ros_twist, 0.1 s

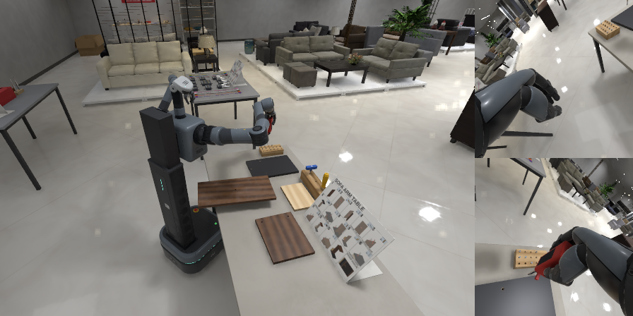R 577 -295 1032, 1 -1 -100, 95 30 0, 35, tips 18 23 123, 26 75 124, 6 75 125, -15 69 121. L 463 404 1070, -1 0 -100, -90 43 1, 11, tips 17 -33 124, 25 -60 125, 6 -61 125, -14 -60 121. Base. Camera -775 -1128 1799, 64 53 -56, 63 -77 -1

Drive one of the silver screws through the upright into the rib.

right_twist: {linear: {x: 0.124, y: 0.194, z: -0.005}, angular: {x: 0.01, y: 0.03, z: 0.55}}
right_gripper: {position: 0.020}
right_thumb: {thumb_x: 0.000, thumb_y: 0.000, thumb_z: 0.000}
right_index: {index_x: 0.000, index_y: 0.000, index_z: 0.000}
right_middle: {middle_x: 0.000, middle_y: 0.000, middle_z: 0.000}
right_ring: {ring_x: 0.000, ring_y: 0.000, ring_z: 0.000}
left_twist: {linear: {x: 0.000, y: 0.000, z: 0.000}, angular: {x: 0.00, y: 0.00, z: 0.00}}
left_gripper: {position: 0.011}
left_thumb: {thumb_x: 0.000, thumb_y: 0.000, thumb_z: 0.000}
left_index: {index_x: 0.000, index_y: 0.000, index_z: 0.000}
left_middle: {middle_x: 0.000, middle_y: 0.000, middle_z: 0.000}
left_ring: {ring_x: 0.000, ring_y: 0.000, ring_z: 0.000}
cmd_vel: {linear: {x: 0.000, y: 0.000}, angular: {z: 0.00}}
